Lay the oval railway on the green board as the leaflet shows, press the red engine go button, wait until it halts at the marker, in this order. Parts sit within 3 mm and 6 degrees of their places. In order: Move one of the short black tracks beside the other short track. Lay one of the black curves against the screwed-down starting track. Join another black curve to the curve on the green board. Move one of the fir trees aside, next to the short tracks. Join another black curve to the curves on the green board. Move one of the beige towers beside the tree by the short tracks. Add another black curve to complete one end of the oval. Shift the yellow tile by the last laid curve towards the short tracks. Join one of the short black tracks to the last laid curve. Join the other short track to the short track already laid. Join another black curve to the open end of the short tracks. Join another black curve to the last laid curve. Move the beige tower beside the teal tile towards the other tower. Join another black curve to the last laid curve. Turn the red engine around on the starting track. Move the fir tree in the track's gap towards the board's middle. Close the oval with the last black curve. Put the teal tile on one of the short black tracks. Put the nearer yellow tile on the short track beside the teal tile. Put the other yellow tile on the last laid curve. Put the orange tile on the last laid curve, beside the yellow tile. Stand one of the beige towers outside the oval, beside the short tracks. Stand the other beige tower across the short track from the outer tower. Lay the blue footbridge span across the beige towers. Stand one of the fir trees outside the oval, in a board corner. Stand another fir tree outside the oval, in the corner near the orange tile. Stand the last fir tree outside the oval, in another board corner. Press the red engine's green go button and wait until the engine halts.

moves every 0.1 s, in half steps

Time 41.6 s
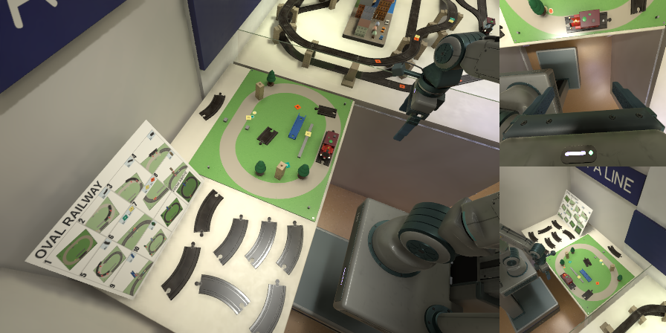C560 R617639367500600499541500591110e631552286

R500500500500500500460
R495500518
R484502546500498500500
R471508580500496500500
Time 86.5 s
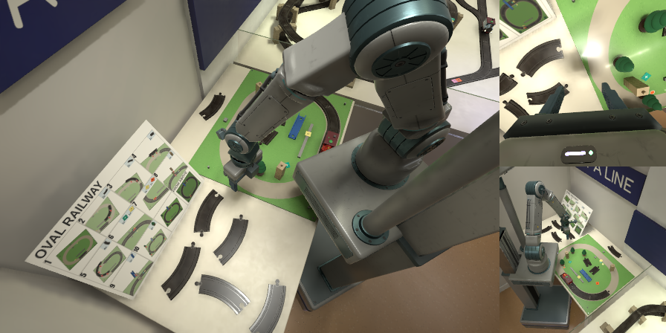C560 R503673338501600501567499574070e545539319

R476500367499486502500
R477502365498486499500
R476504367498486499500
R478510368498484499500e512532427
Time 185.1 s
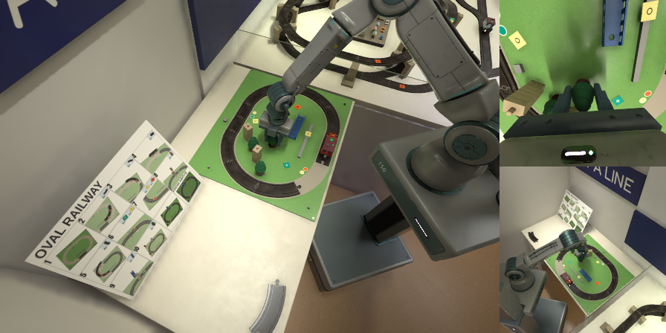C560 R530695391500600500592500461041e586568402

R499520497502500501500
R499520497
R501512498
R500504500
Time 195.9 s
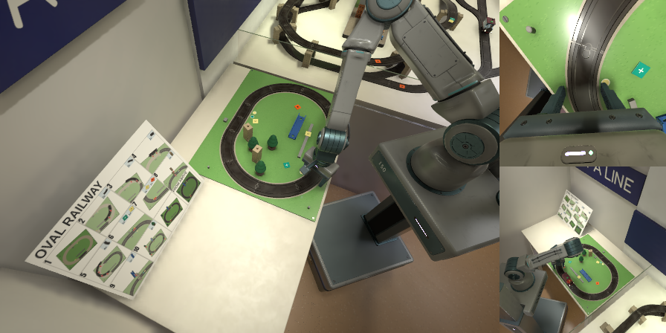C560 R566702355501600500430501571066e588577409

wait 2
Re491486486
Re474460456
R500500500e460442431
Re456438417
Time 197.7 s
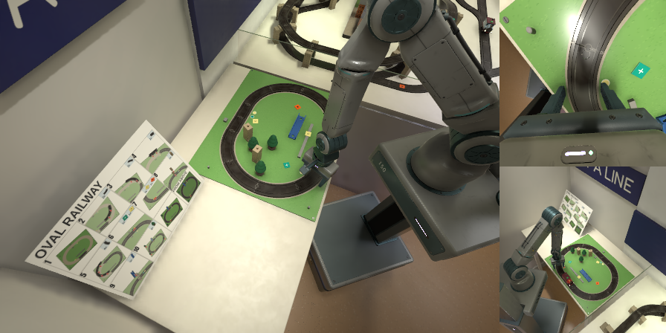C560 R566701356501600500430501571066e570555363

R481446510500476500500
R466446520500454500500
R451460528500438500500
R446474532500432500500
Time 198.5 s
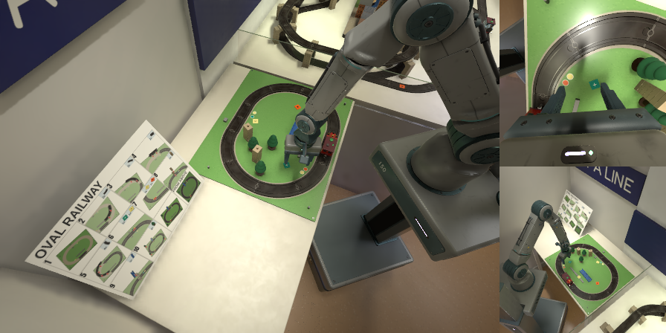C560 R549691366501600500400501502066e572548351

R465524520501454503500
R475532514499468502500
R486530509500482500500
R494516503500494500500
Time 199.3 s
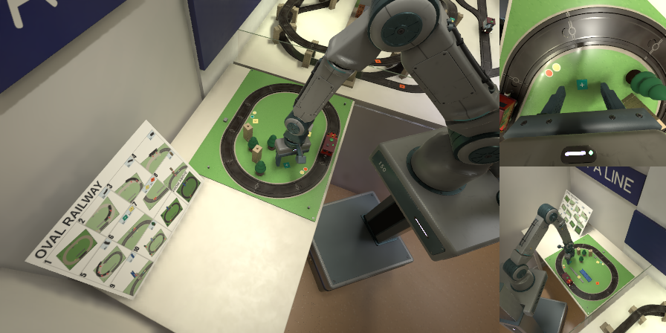C560 R544697369501600500403501477066e568555356

R503520504
R503524504
R502522501
R500516500
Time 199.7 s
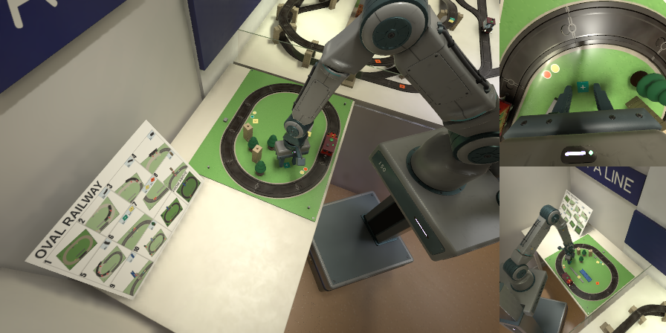C560 R544701370501600500403501477040e566558358

R500510500
hold
hold
R500500500
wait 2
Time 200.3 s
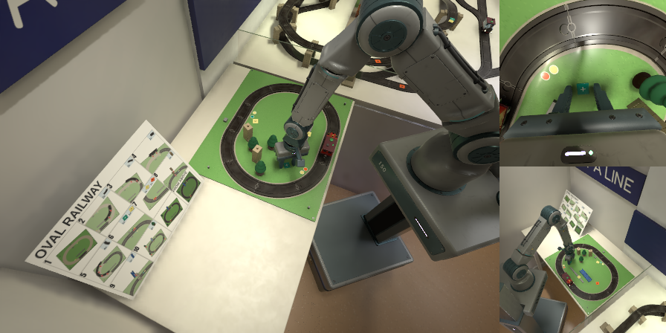C560 R544702370501600500403501477040e565559358

R500500500500500500476
hold
hold
hold
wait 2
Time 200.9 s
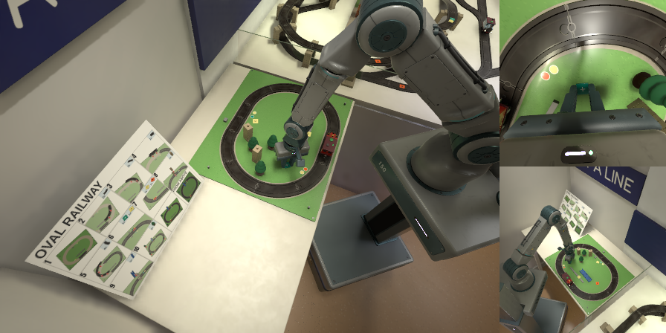C560 R544702370501600500403501477021e565559358

R500470500
R499436502
R494400511500502500500
R488386523500508500500
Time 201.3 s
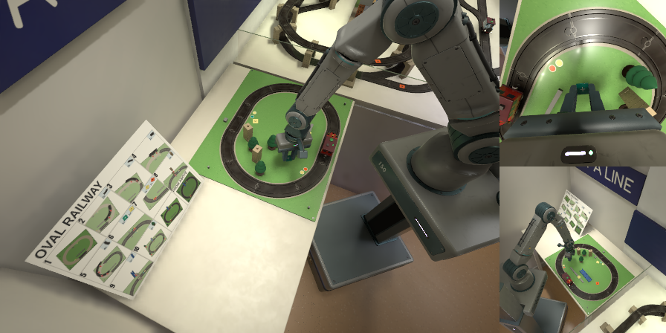C560 R543688371500600500402500478021e571550355

R464400554500516500500
R446430584501524498500
R431466608501530498500
R424488616501532498500e465546536
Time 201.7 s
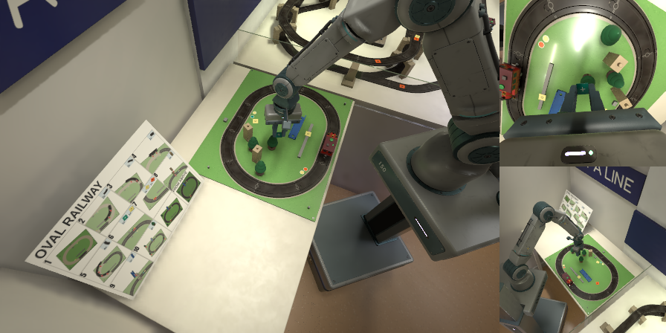C560 R532676388501600500400501495021e576546356

R423500618500534500500e458560541
R423504618502534501500
R425512619502534501500
R426524617501532503500
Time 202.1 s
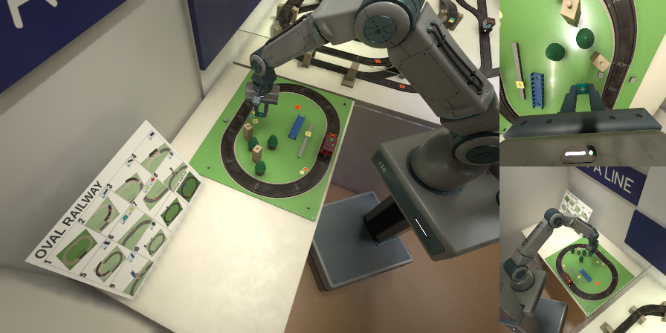C560 R517677412502600500402502519021e567559365

R428542613501530503500
R433558605501530503500
R446572584500524500500
R460578562499518502500
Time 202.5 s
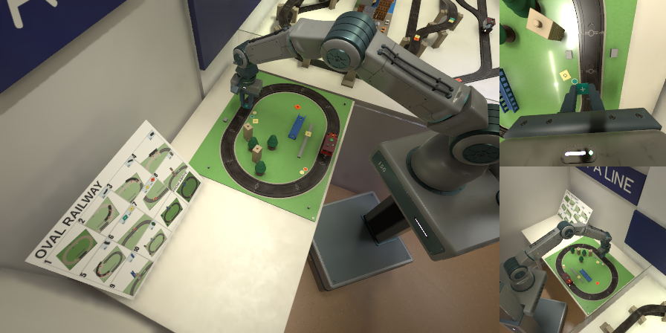C560 R505687430502600500406502535021e560583379

R477572535501510503500
R487558516501506503500
R495534504
hold
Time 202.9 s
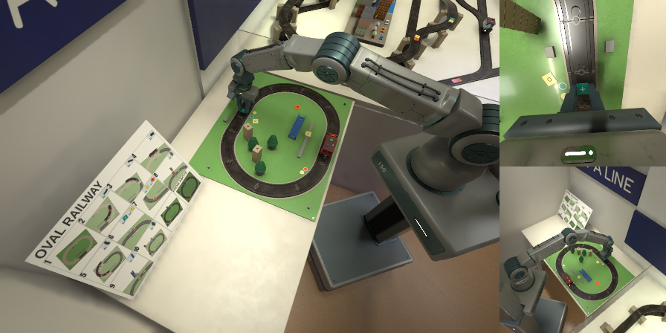C560 R502699435501600500408501540021e559597384

hold
hold
hold
hold
R499506497
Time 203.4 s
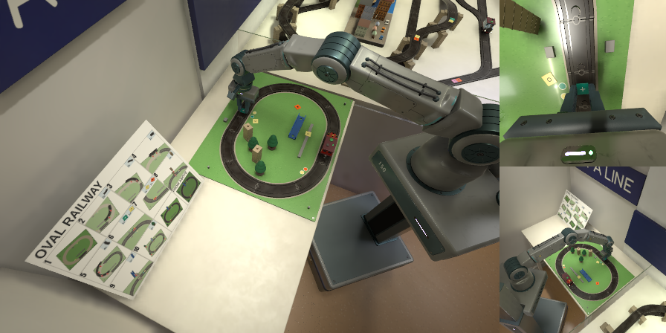C560 R502699434501600500408501540021e559597383

R499510497500498500500
R499512497
R498506499
R500504500
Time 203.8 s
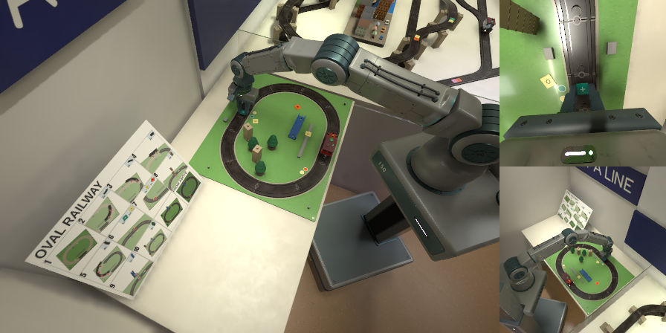C560 R502701434501600500408501539021e559598384

hold
hold
hold
R500498500503502499500
hold
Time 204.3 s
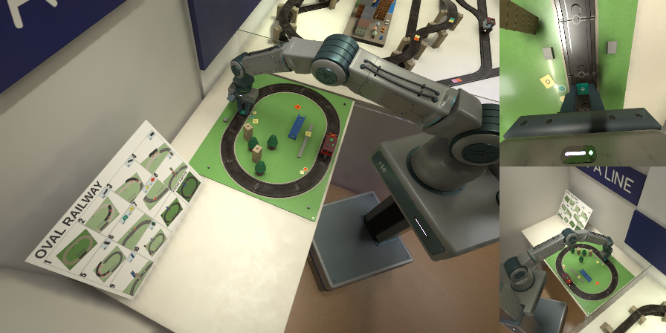C560 R502701434501600501408501540021e559598383

hold
hold
R502498501500500500510
R500498500500500500505
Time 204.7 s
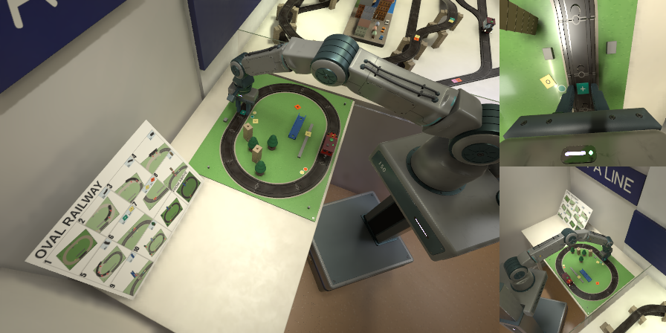C560 R502701434501600501408501540031e558598383

hold
hold
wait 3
R504480497500498500500e498482487
R511460492500492500500e500458484
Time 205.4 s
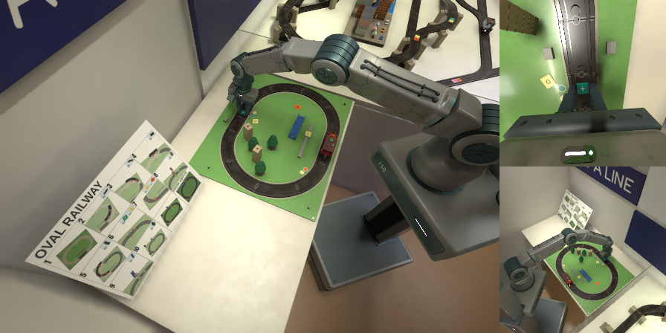C560 R502701434501600501408501540026e558597382

R528452477500476500500
R546464461498460499500
R551484455498452499500
R547504459498456499500
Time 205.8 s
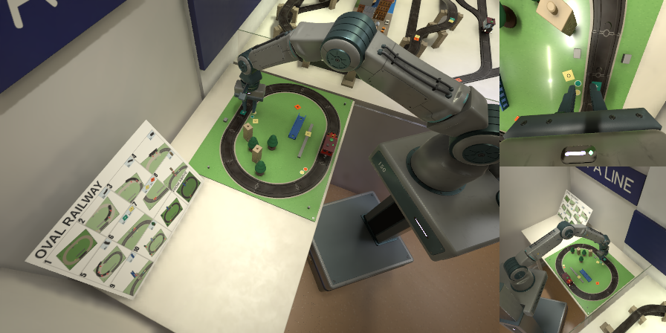C560 R509692428501600501401501517026e561582379

R536522472498468499500
R523528483500480500500
R511520492500490500500
R502508496
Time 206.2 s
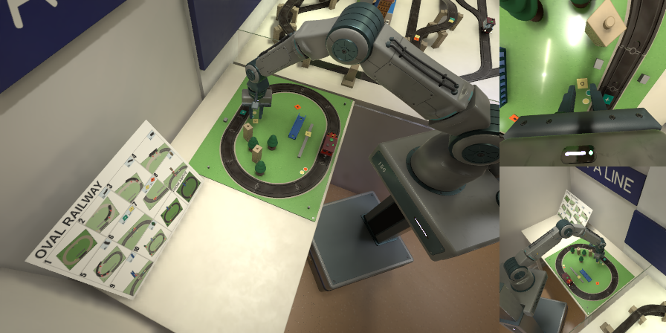C560 R515697423501600500400501500026e562579379

hold
hold
hold
R502500501500502500514
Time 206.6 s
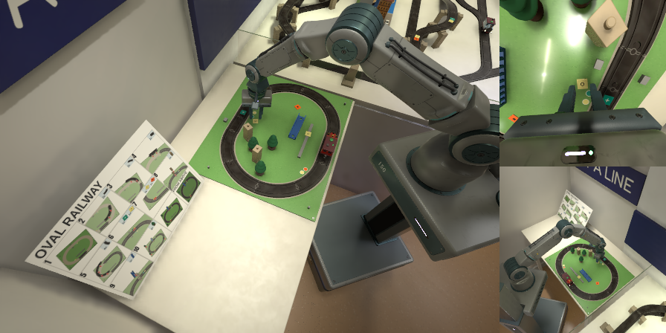C560 R515697423501600500400501500026e562579379

R503502499
R503510499
R500518500
R500524500
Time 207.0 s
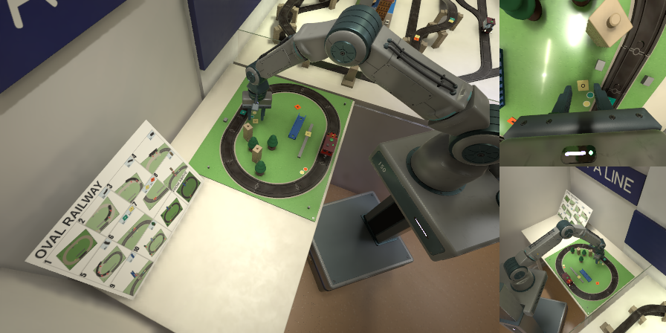C560 R515699423501600500400501501040e562580379

R500524500
R500516500
R500510500
hold
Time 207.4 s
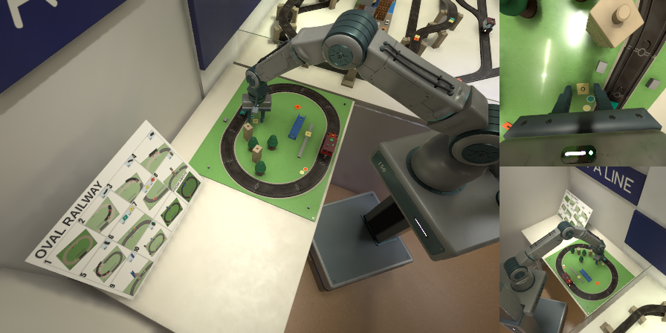C560 R515703423501600500400501501040e561583380

R500502500
hold
hold
R500500500500500500476
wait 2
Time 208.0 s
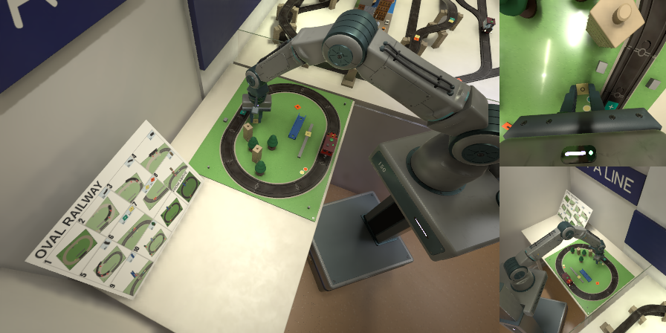C560 R515703423501600500400501501022e561583380

hold
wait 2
R498478504501504498500
R493456512501508498500
R476448537500524500500
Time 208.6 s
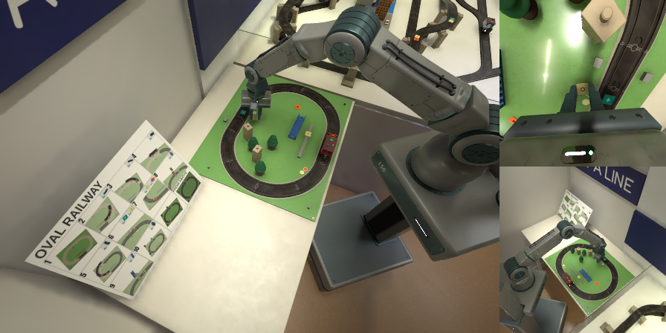C560 R514697425501600500400501505021e562581379

R463462560500540500500
R456488569500548500500
R460510562500544500500
R473526542499530502500
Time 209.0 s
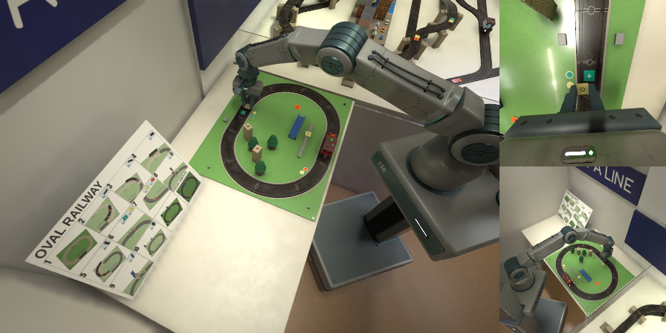C560 R506695438502600500406502535021e561592384

R483530523499516502500
R493522510
R496508503502502501500
R500500500
